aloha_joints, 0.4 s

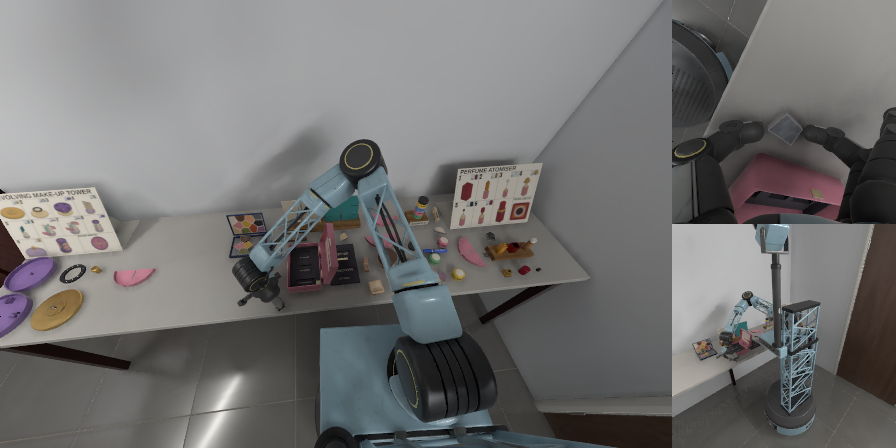R joints -7 75 64 123 81 -67 -86, 389 437 810, 18 -2 -98, 80 58 13, 47, tips 0 -36 158, 30 125 157, 0 34 161, -30 124 157. Torso joints 559. Base. Camera 17 200 1704, 63 -3 -78, -5 -100 0
[-0.114, 1.302, 1.117, 2.144, 1.422, -1.172, -1.504, 0.31, 0.000, -0.036, 0.158, 0.030, 0.125, 0.157, 0.000, 0.034, 0.161, -0.030, 0.124, 0.157, 0.559, 0.000, 0.000, 0.000]

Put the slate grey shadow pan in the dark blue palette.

[-0.113, 1.302, 1.113, 2.144, 1.420, -1.169, -1.504, 0.31, 0.000, -0.036, 0.158, 0.030, 0.125, 0.157, 0.000, 0.034, 0.161, -0.030, 0.124, 0.157, 0.558, 0.000, 0.000, 0.000]
